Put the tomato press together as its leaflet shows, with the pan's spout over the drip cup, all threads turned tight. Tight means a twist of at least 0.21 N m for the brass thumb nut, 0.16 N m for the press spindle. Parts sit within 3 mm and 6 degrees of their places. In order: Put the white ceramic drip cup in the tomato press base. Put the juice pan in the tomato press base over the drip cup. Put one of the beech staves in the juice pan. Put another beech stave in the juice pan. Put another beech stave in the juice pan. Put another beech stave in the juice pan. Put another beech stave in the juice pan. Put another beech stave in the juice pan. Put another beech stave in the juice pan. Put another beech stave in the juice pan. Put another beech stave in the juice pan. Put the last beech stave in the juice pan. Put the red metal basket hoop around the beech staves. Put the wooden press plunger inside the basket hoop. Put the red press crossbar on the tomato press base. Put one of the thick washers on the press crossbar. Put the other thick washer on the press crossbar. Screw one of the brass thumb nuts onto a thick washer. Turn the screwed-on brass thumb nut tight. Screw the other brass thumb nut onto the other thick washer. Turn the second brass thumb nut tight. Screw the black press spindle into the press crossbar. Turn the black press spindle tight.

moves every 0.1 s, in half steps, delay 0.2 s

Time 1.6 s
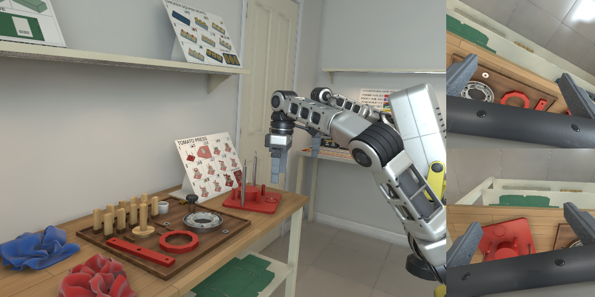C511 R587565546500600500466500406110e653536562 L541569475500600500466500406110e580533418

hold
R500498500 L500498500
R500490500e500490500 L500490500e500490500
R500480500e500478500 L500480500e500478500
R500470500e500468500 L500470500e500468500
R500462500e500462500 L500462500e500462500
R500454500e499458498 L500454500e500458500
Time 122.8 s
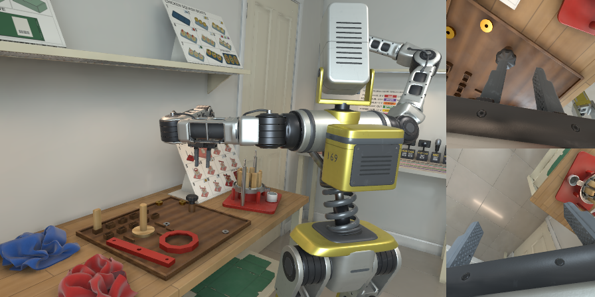C511 R623508585500600500403500474110e673479540 L470589562500600500596500473036e459539493

L396518427500512500500
L398520424500512500500
L400518423500512500500
L400518420498512501500
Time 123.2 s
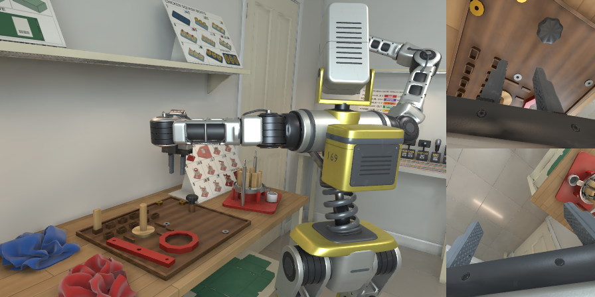C511 R623508585500600500403500474110e673479540 L450593548500600500594500465036e457538476

L402518419498512501500
L402518419500514500500
L404518418500514500500
L404518418501512502500
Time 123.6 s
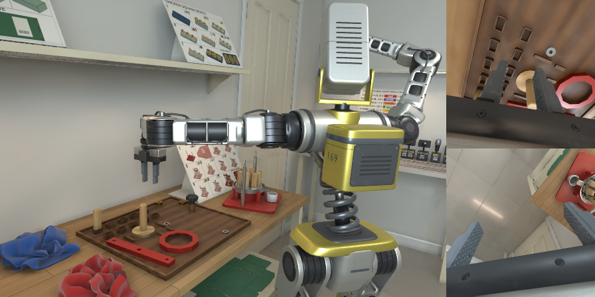C511 R623508585500600500403500474110e673479540 L428597530500600500590499456036e458537465

L404518418501512502500
L408520420498512501500
L415520429498512501500
L431522444500510500500
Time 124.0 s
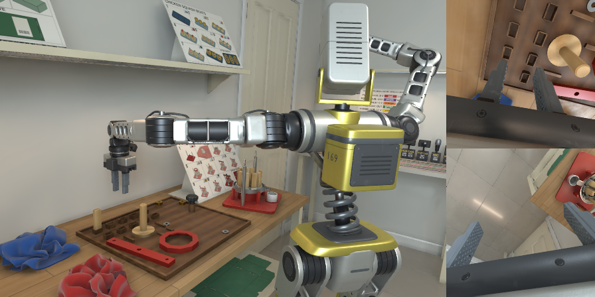C511 R623508585500600500403500474110e673479540 L404601510500600500585500448036e458537463

L457522463501506502500
L478520483499504503500
L492512495
hold
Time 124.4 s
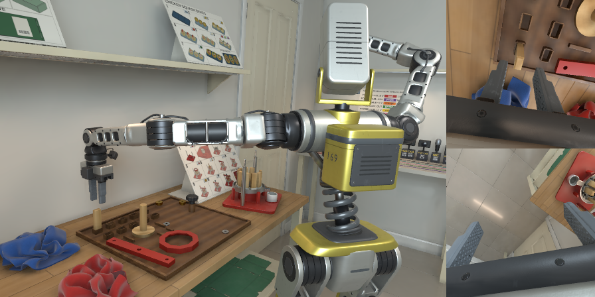C511 R623508585500600500403500474110e673479540 L395606503500600500583500444036e457539468

hold
hold
L498512501500500500488
L499526503
L501534502
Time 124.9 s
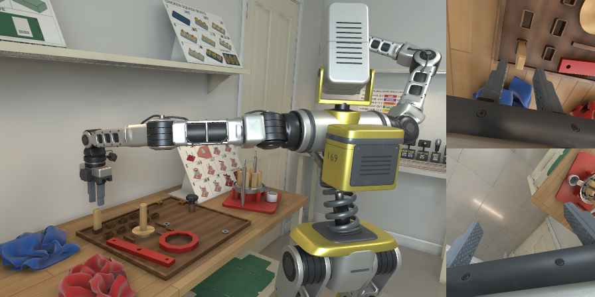C511 R623508585500600500403500474110e673479540 L395607503499600500583500444028e457540468

L500534500
L500530500
L501522502
L500514500
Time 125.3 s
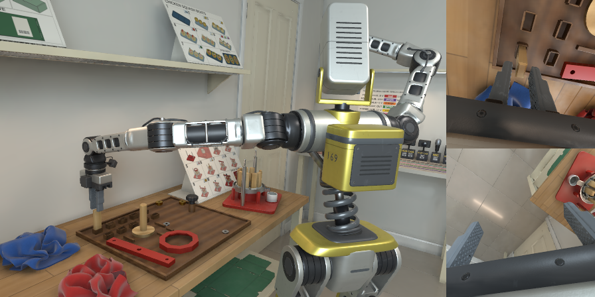C511 R623508585500600500403500474110e673479540 L395613503500600500583500444024e457542471

hold
L500502500
L500500500500500500476
L500500500
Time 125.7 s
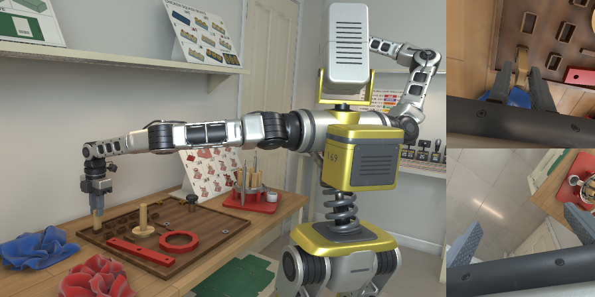C511 R623508585500600500403500474110e673479540 L395616503500600500583500444024e457543471

hold
hold
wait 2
L500478500
L501456502
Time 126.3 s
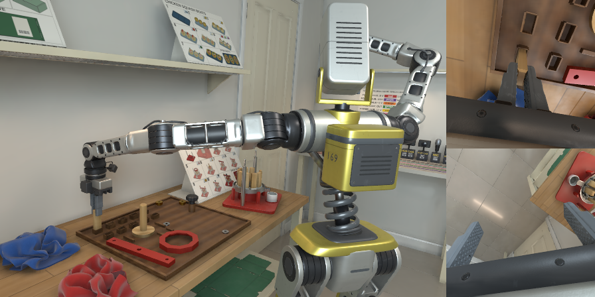C511 R623508585500600500403500474110e673479540 L395616503500600500583500444011e457543471

L509436507500496500500
L520426514500494500500
L539428526500490500500
L558436542499486498500
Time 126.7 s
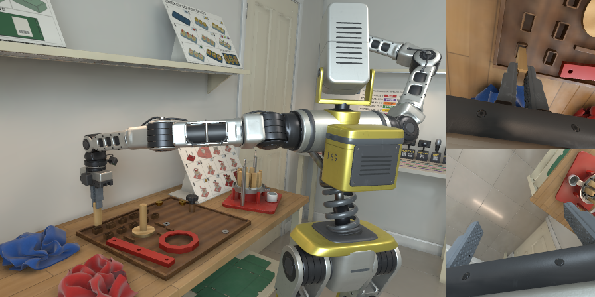C511 R623508585500600500403500474110e673479540 L397605505499600500584500445011e458538466

L576444557499482498500
L589452566502478499500
L596458570502476499500
L601464575501476497500
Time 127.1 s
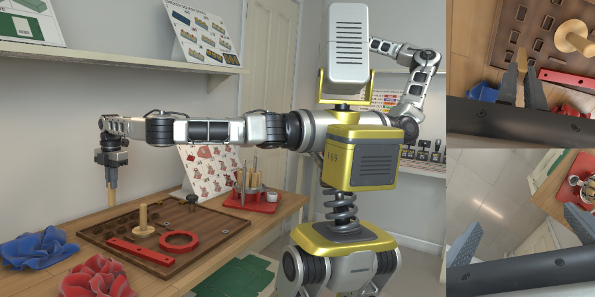C511 R623508585500600500403500474110e673479540 L411592515499600500590501455011e458535460

L602474576499476498500
L602478576499476498500
L602482576501474497500
L602486576502474499500
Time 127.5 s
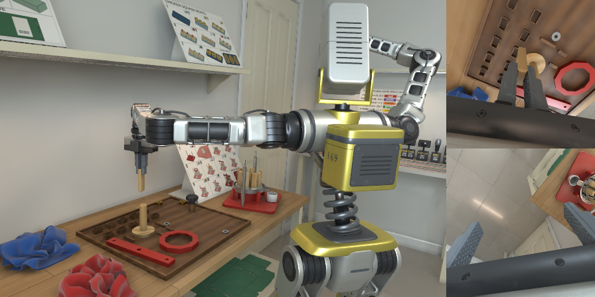C511 R623508585500600500403500474110e673479540 L433584530499600499596501473011e458536464

L602490576500474500500e494508564
L602492576499474498500
L604492575499476498500
L604494575500476500500
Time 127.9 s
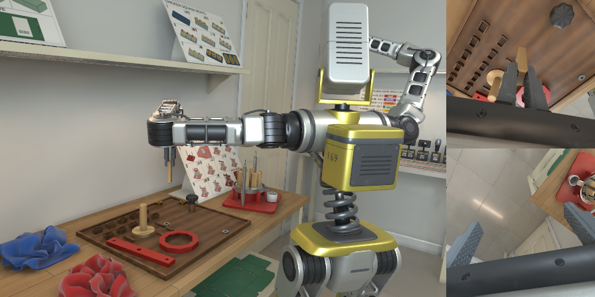C511 R623508585500600500404500474110e673479540 L456581547499600500600501492011e457538478

L602494576502474499500
L602494576502474499500
L602494576500474500500
L602494576500474500500
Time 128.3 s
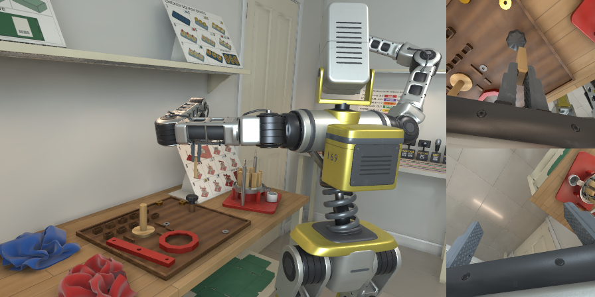C511 R623508585500600500403500474110e673479540 L481579565500600499599500513011e461541498

L602494576500474500500e550496594
L604494575502474499500e556476593
L604494575503474501500e565476589
L602494576501476502500e577488585
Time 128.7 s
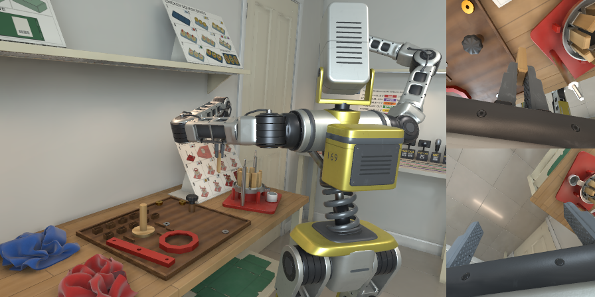C511 R623508585500600500403500474110e673479540 L502578580500600499595500530011e472539520

L602494576502476499500e587488583
L601496575502476499500e593488573
L592496568502478499500
L577500559502480499500
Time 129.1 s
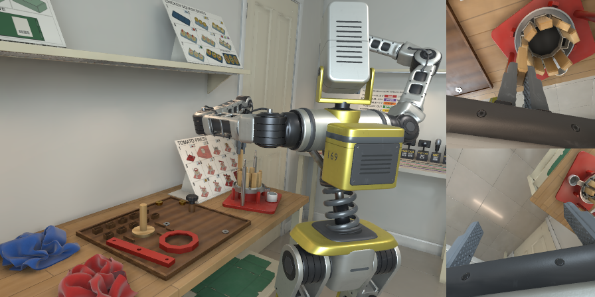C511 R623508585500600500403500474110e673479540 L525577596500600499588500548011e492536538

L553510541502486499500
L531516524501492502500
L511512510
L502504503
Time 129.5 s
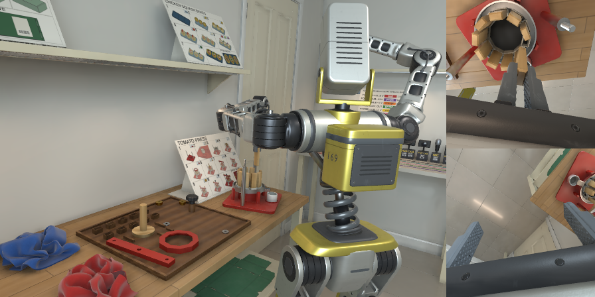C511 R623508585500600500403500474110e673479540 L540578607500600499581500559011e507535545

hold
hold
L500518500502500499500
L499536498
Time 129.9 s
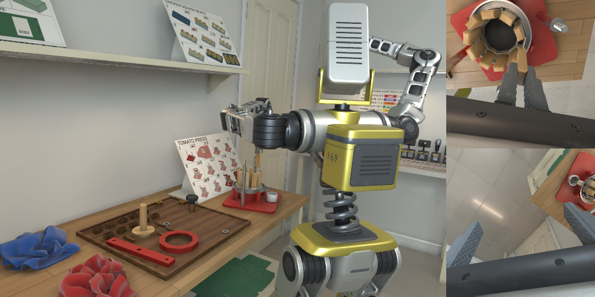C511 R623508585500600500404500474110e673479540 L541579608500600500581500559011e507535546

L499548498
L500550500
L500554500
L500552500
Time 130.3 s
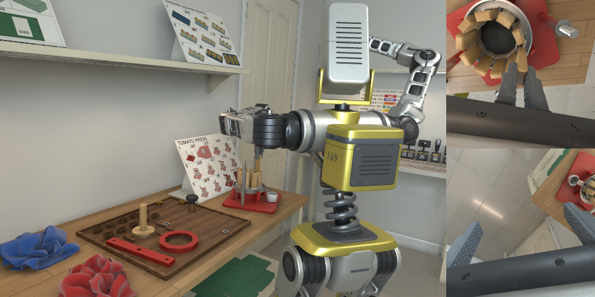C511 R623508585500600500403500474110e673479540 L541589608500600500580500559011e506540545

L500542500
L500530500
L500524500
L500524500
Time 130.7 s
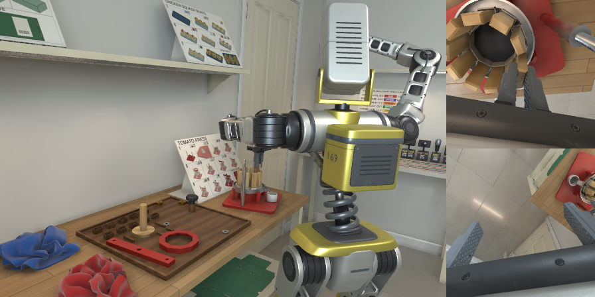C511 R623508585500600500403500474110e673479540 L541599608500600500580500559011e506545544

L500522500
L500518500
L500510500
hold
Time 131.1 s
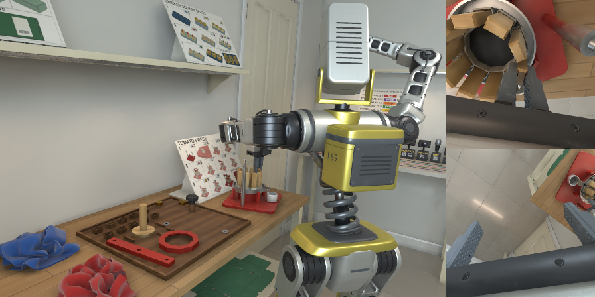C511 R623508585500600500403500474110e673479540 L541603608500600500580500559011e507547544

hold
L500500500
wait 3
L500500500500500500510
L500500500500500500509
hold
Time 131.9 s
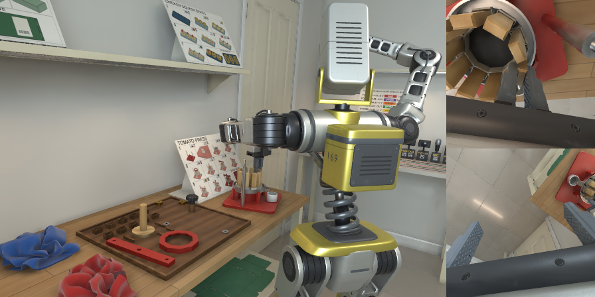C511 R623508585500600500403500474110e673479540 L541603608500600500580500559011e507547544

hold
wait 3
L500484500
L500464500
L498442492500498500500
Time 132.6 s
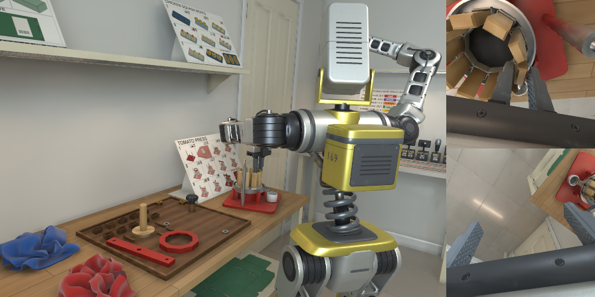C511 R623508585500600500403500474110e673479540 L541602608500600500580500559020e506546544

L495426480500498500526
L490420460
L485426437499498498500
L478436413499496498500
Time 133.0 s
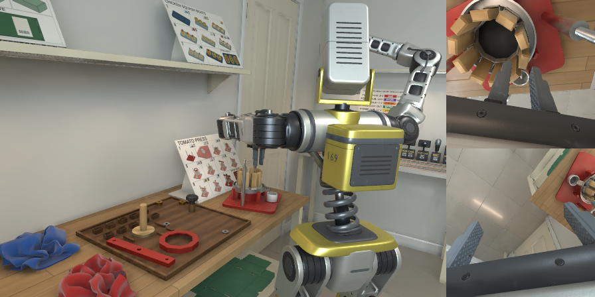C511 R623508585500600500403500474110e673479540 L540588605500600501580500560046e500540543

L472444395498496501500e418470449
L461466386498494501500e413476433
L450490383497494499500e414494423
L441512383497494499500
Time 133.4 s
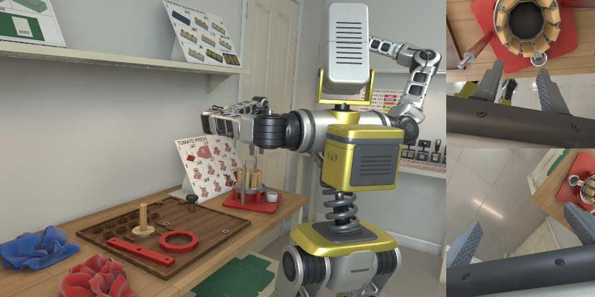C511 R623508585500600500404500474110e673479540 L534575585500600501578499562046e483534531

L436526389497496499500
L433536393497496499500
L431544397497494499500
L430550400497494499500
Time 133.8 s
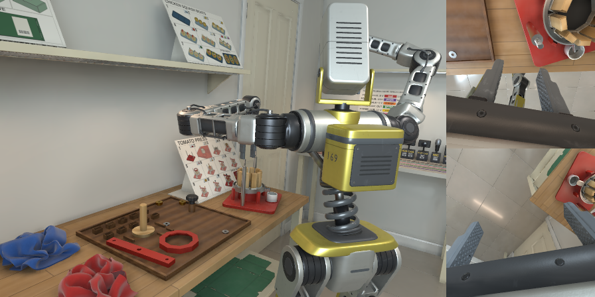C511 R623508585500600500404500474110e673479540 L519579558500600501576499566046e466537510

L428552401497496499500
L430552402497496499500
L431552404498494501500
L431550404500494500500
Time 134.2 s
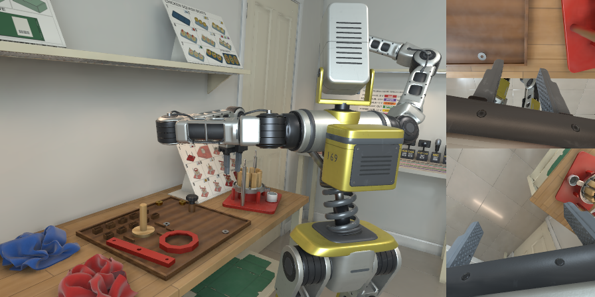C511 R623508585500600500403500474110e673479540 L503590536500600500573499569046e457539480

L430550402500496500500
L431554404500496500500
L433558408498496501500
L440562420498496501500
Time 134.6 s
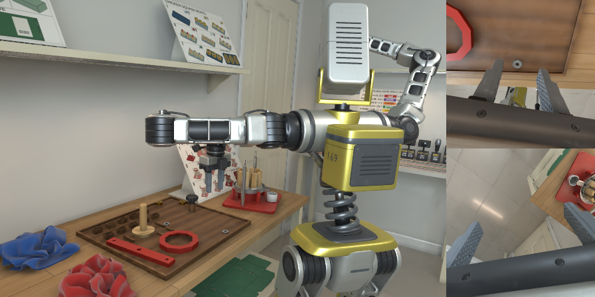C511 R623508585500600500403500474110e673479540 L489600517500600500571499571046e462531449

L450564432500496500500
L468554454
L484540477
L493524492
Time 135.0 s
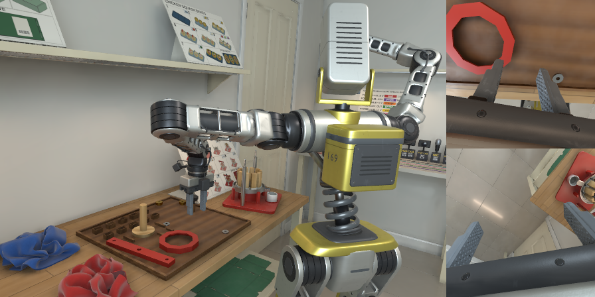C511 R623508585500600500403500474110e673479540 L477614501501600500568499573046e468524438

hold
hold
hold
L501500502
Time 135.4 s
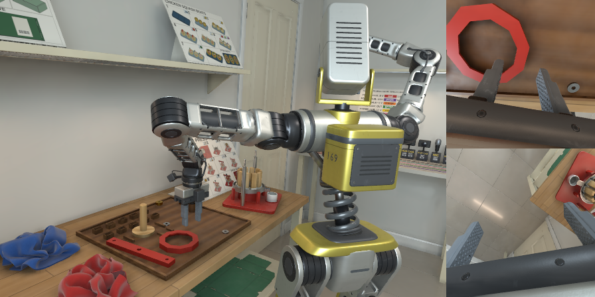C511 R623508585500600500403500474110e673479540 L476618499500600500569500573046e467524439

L501502502500500500484
L500512500
L500526500
L500536500
L500540500
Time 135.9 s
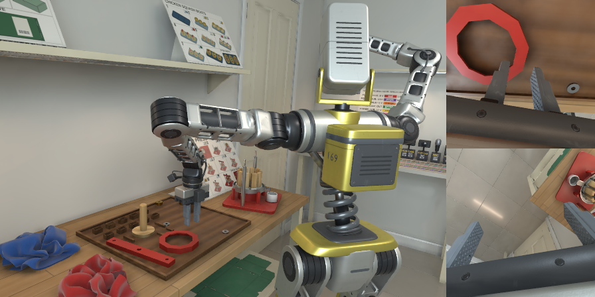C511 R623508585500600500403500474110e673479540 L476621499501600500569500573030e466525440

L500536500
L500526500
L500516500
L500508500
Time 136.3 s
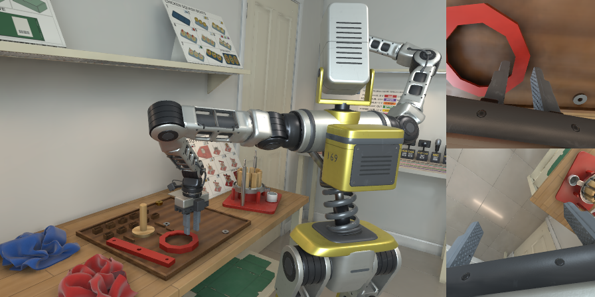C511 R623508585500600500403500474110e673479540 L476628499501600500569500573030e464528445

hold
hold
L500500500500498500479
hold
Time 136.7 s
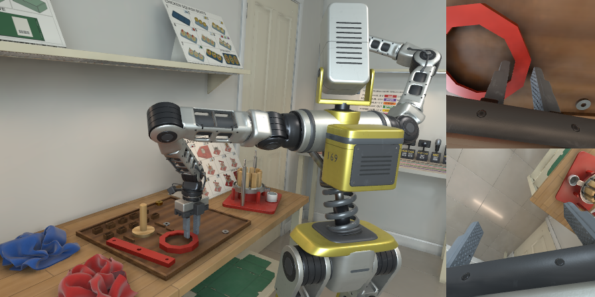C511 R623508585500600500403500474110e673479540 L476630499501600500568500573030e463528445

hold
hold
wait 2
L501478502500502500500e508500486
L503454510500508500500
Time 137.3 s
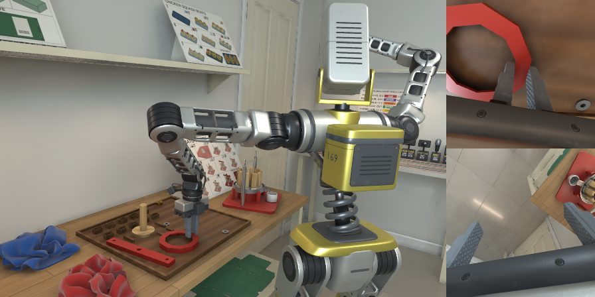C511 R623508585500600500403500474110e673479540 L476630499500600500568500573018e463529445

L514438531500524500500
L525430557500540500500
L536428583498556501500
L542428596498568501500
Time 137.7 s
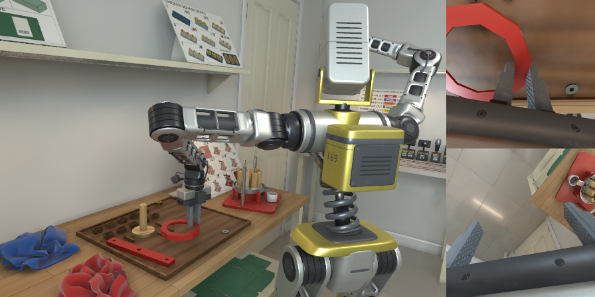C511 R623508585500600500403500474110e673479540 L479617506501600500580499561018e464529444

L545428601500572500500
L545428601502572499500
L545428601500572500500
L545428601500572500500e492518622
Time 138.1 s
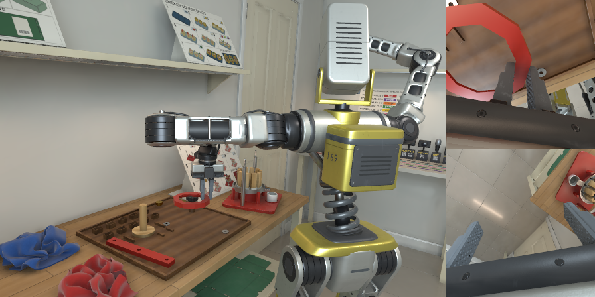C511 R623508585500600500403500474110e673479540 L489601528500600500599500511018e458537463

L545428601500572500500e503506625
L546430600500572500500e514498624
L549432601500572500500e526488624
L554434601503574501500e536480618
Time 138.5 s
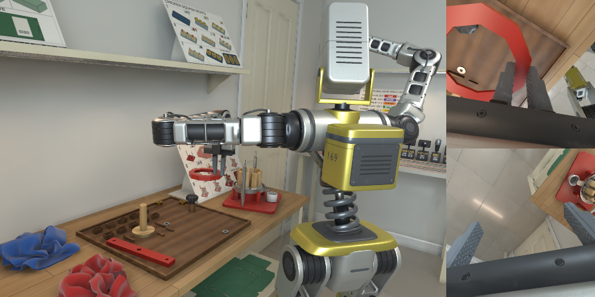C511 R623508585500600500403500474110e673479540 L499585550500600499590499457018e459539491

L560438599503576501500
L567444595503576501500e556464604
L576460587501576502500e564460595
L580484578503572501500
